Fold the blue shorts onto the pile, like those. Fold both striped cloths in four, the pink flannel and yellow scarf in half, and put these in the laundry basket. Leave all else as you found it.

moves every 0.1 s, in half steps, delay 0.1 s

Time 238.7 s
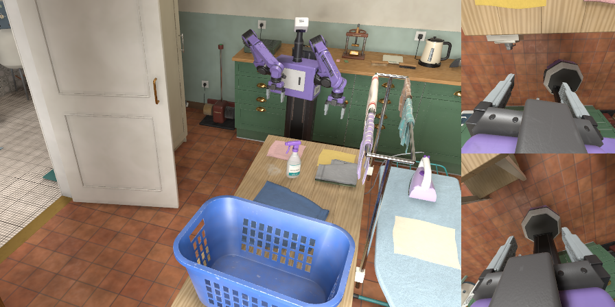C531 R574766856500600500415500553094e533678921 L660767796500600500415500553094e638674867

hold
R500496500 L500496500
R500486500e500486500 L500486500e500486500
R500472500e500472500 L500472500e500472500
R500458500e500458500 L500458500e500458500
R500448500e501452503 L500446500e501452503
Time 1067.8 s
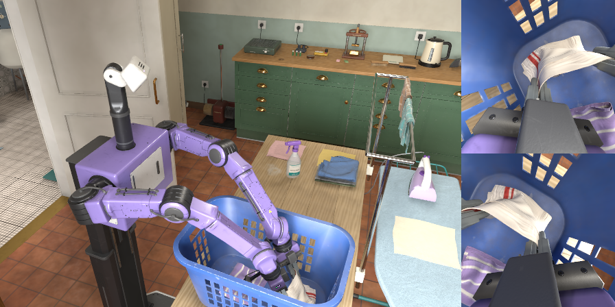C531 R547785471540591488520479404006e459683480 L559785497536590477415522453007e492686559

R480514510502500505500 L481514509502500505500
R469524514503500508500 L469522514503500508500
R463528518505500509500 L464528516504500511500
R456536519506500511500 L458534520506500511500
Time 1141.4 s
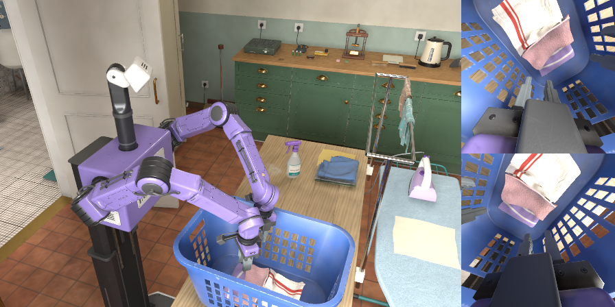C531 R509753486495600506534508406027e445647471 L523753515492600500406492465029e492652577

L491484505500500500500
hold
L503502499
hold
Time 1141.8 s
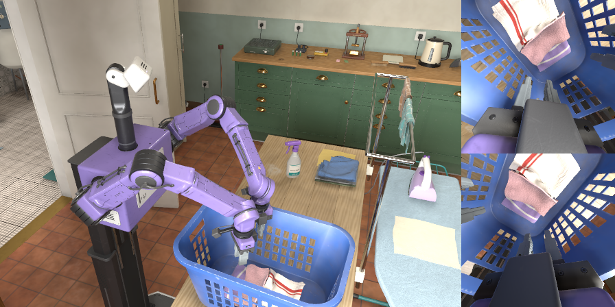C531 R507750486495600506534507406027e444645471 L521750516492600500406493465029e491650578

hold
hold
R497498501
hold
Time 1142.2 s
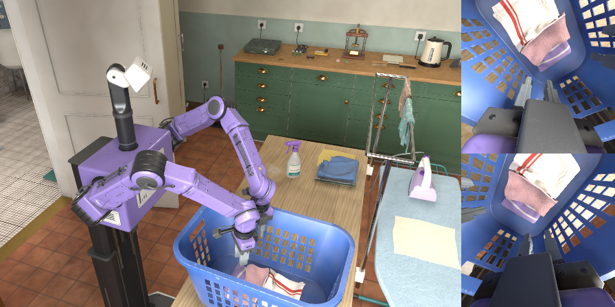C531 R507750486495600506534507406027e444645471 L521750516492600500406492465029e491650578

hold
hold
hold
R487476505499494497500 L489476506499504497497
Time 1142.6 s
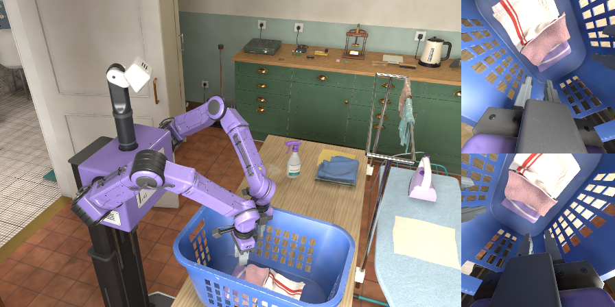C531 R507750486495600506534507406027e444645471 L521750516492600500406492465029e491650578

R475454511500488496497 L476454513500510496500
R465436515498484495500 L467436520498514495497
R460432515497482497496 L461432522498516495496e474454543
R460430515495480496500 L462430520498518495500
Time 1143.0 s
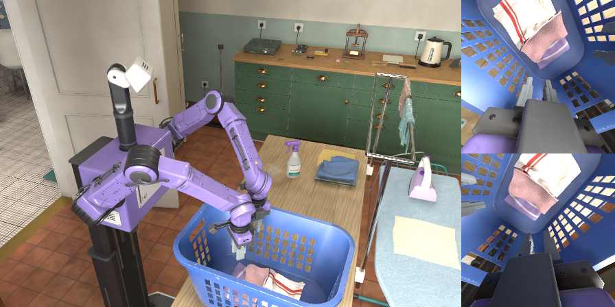C531 R503742488497600505541505409022e436637471 L517742519495600499404495471022e486642584

R462434516495478496497 L464432521500520496500
R462438516497474497500 L464438521500522496500
R462442516497472497500 L461442522500524496496
R462448516499466497500 L461448522500530496500
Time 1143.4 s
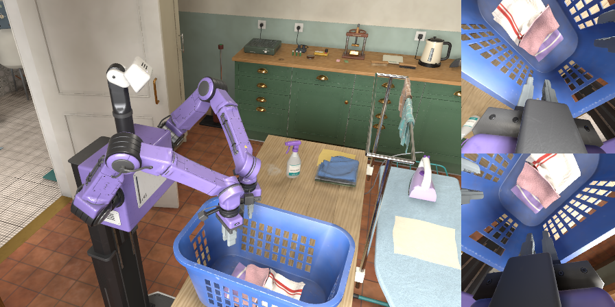C531 R496729491500600502555502416019e425630471 L510730522498600499401498484018e480634592

R464452516498462499497 L463450523501534498500
R467456514497460501500 L467456520500536500500
R470460513497460501500 L469460519502536501497
R474466512499462502500 L473466516502534501500
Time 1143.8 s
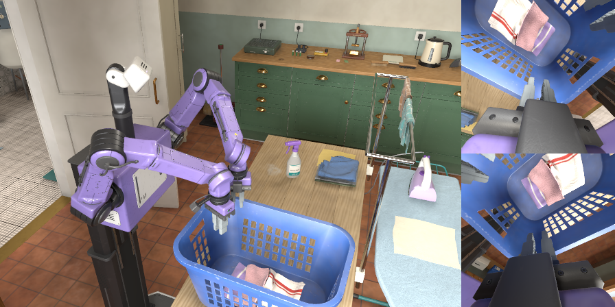C531 R489720494501600501573500432016e418627468 L504720526500600499400500506015e477631600

R474472512499466502497 L474472514502530501500
R478478510499468502500 L477478511502528501500
R481484509500470500500e488504479 L482484511503526499500
R485488509500472500500e492504479 L484488510501524498500
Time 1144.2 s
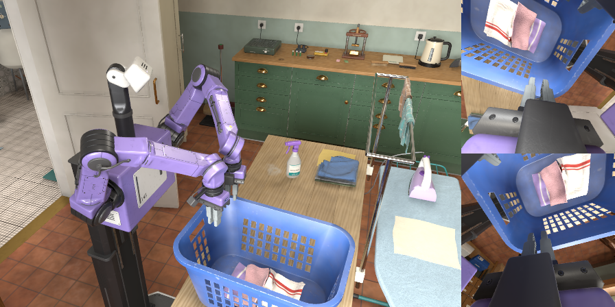C531 R484715496500600500587500450013e414627464 L499715529500600500403500526015e476630605

R489492506500476500500 L488492508500522500497
R494496504 L491496505500514500500
R497500503499494502500 L497500503
hold
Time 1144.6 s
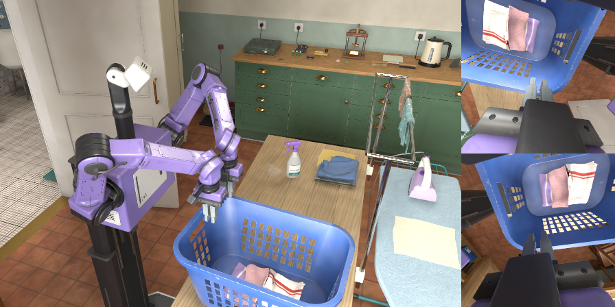C531 R483714497500600500592500462013e413627462 L497714530500600500407500537012e476630607

hold
hold
hold
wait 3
B500500496
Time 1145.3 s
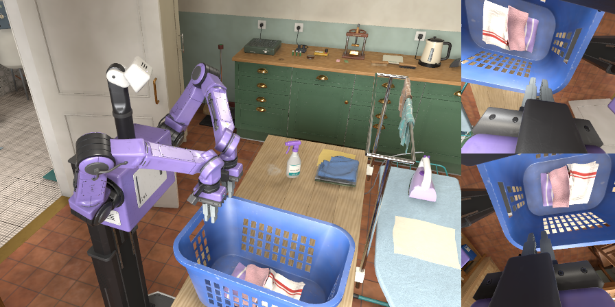C531 R483714497500600500593500462013e413627462 L497714531500600500407500537012e476630607

B499500490
B498500482
B498500475
B498500468
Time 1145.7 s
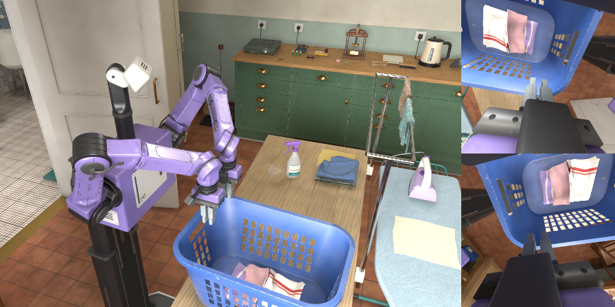C531 R479714494500600500591500458013e408627462 L495714526500600500409500542012e478630603

R499500497 L499500497 B497500462
L499500497 B496500456
L498500499500502500500 B496500450
B496500444
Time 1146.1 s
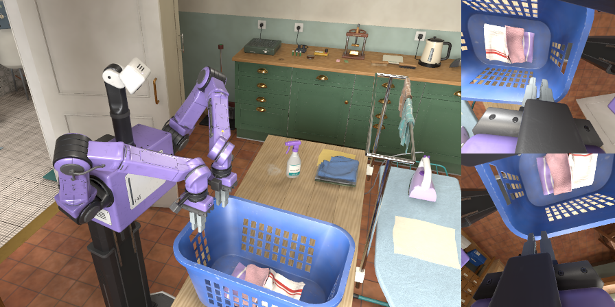C531 R470714484500600500585500447013e395627462 L490714514500600500415500553012e483630593

B495500438
R498500499 B494500433
L498500499 B494500429
L498498499 B494500426
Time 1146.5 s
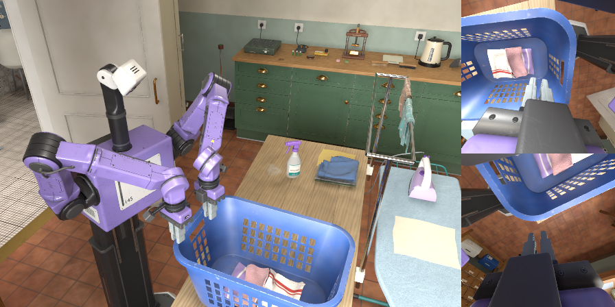C531 R453714472500600500572500431013e376627465 L478714498500600500428500569012e487630576

B494500423
R498500499 B493500420
B493501418
B493501416
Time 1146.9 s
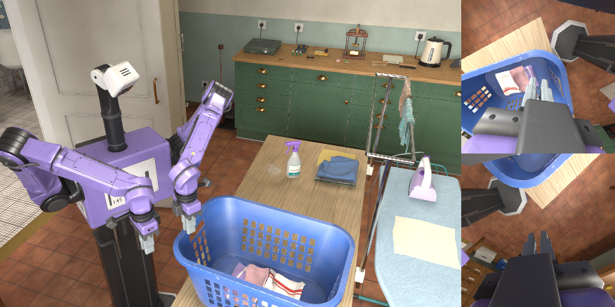C531 R430714462500600500554500416013e353627474 L461714481500600500447500584012e488630555

L497500501 B493501415
B493501415
B493501416
B493501417
